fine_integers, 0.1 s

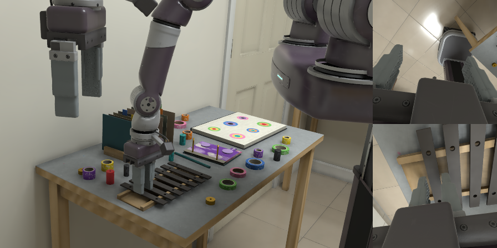R 437 -32 34, 0 0 -100, -54 -84 0, 22. L 466 340 361, 0 0 -100, 0 -100 0, 94. Base. Camera 284 873 515, 6 -95 -32, -99 -8 6
43663,-3176,3429,-30110,8902,70,2180,46571,33989,36065,31398,-1,-32,9400,0,0,0

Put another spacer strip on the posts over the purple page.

43718,-3187,2944,-30109,8889,61,2180,46566,33987,36067,31407,-1,-16,9400,-2,0,1
